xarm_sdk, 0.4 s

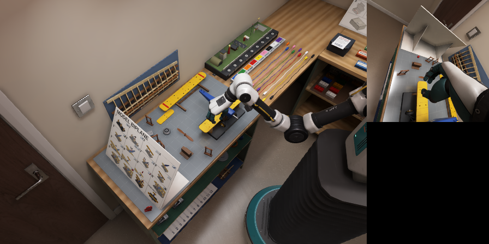R 571 -134 1064, 2 -6 -100, 83 56 -2, 21, tips 15 29 124, 23 65 125, 6 65 125, -10 40 66, -21 39 59. Base. Camera 510 576 2071, 17 -54 -82, -97 -25 -4
arm.set_servo_cartesian([571.2, -134.2, 1064.4, -179.0, 3.5, 123.9])
arm.set_gripper_position(184)
arm.move_thumb(15.1, 29.1, 124.3)
arm.move_index(23.4, 64.8, 125.2)
arm.move_middle(6.4, 65.0, 125.3)
arm.move_ring(-9.7, 40.2, 65.9)
arm.move_little(-21.3, 38.6, 59.2)
base.move(0.0, 0.0, 0.0)

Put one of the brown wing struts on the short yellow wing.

arm.set_servo_cartesian([578.8, -94.9, 1041.4, -179.3, 1.5, 142.2])
arm.set_gripper_position(186)
arm.move_thumb(15.2, 28.8, 124.4)
arm.move_middle(6.4, 65.2, 125.3)
arm.move_ring(-9.7, 40.3, 66.1)
arm.move_little(-20.8, 38.6, 58.3)
base.move(0.0, -0.1, 0.0)
